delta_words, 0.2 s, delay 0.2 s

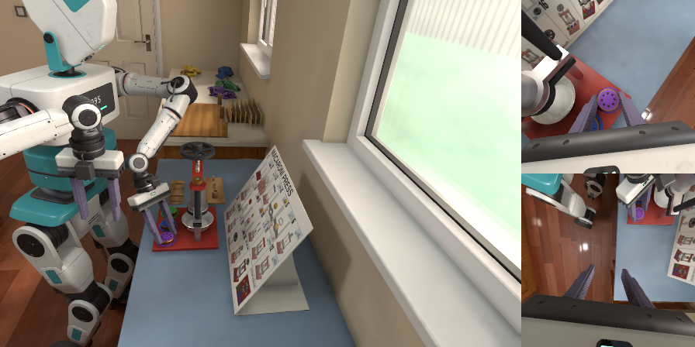R -346 518 654, 0 100 0, 100 0 4, 64. L -249 750 856, 38 88 -27, -58 0 -81, 50. Base. Camera 786, 4 49 87, 100 -9 0

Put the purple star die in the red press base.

L down 1 tipaway 0 open 14 B500500500
